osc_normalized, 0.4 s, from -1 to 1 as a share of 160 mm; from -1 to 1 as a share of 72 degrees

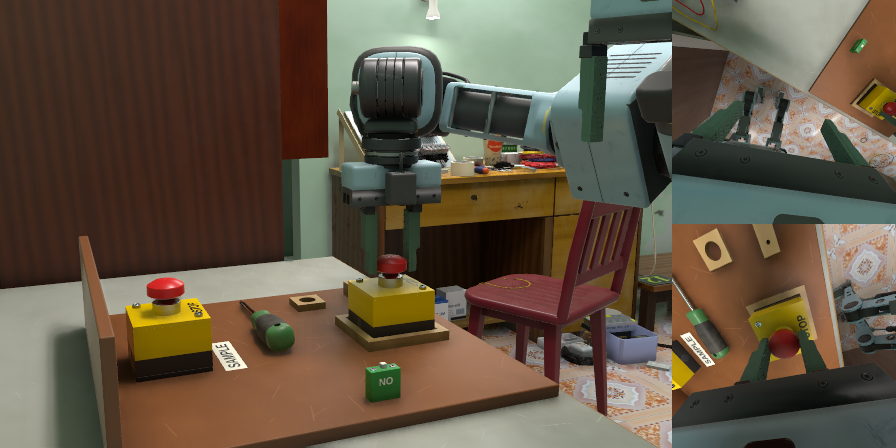R 368 -390 103, 0 0 -100, -92 39 0, 39. L 359 -69 275, 0 0 -100, 0 -100 0, 110. Base. Camera 936 244 312, -60 -78 -19, -79 61 -1

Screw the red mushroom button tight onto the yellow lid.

[0.000, 0.000, -0.002, 0.001, 0.000, -0.107, 0.02, 0.000, 0.000, 0.000, 0.000, 0.000, 0.000, -1.00, 0.000, 0.000, 0.000]
